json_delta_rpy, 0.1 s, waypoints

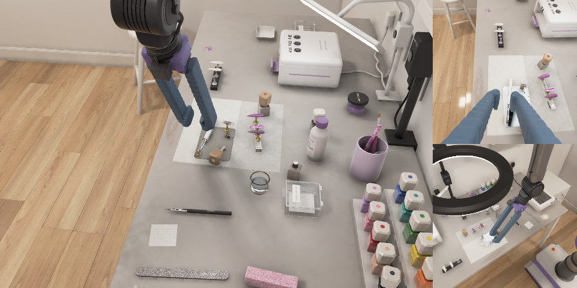R 441 540 84, 9 46 -88, 98 -19 0, 28. Camera 593 -275 720, -10 75 -66, 99 12 0

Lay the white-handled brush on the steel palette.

{"arm": {"position": {"x": -33.7, "y": -30.4, "z": 29.4}, "rotation": {"roll": -1.5, "pitch": 0.9, "yaw": 0.0}, "grip": 0.33}}
